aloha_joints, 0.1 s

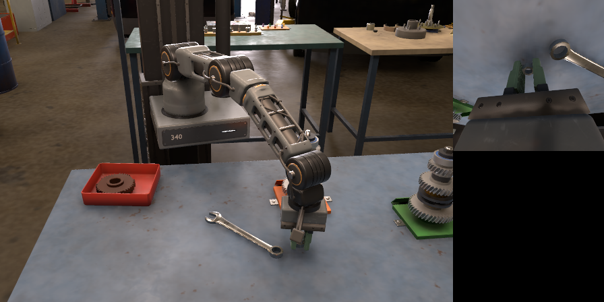R joints -14 77 39 0 64 -144, 671 157 31, 0 0 -100, -36 -93 0, 18. Torso joints 531. Base. Camera 1307 -186 636, -85 23 -47, 26 97 0
[-0.252, 1.340, 0.680, 0.000, 1.123, -2.516, 0.19, 0.531, 0.000, 0.000, 0.000]

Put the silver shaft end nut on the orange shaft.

[-0.259, 1.220, 0.793, 0.000, 1.129, -2.533, 0.11, 0.531, 0.000, 0.000, 0.000]
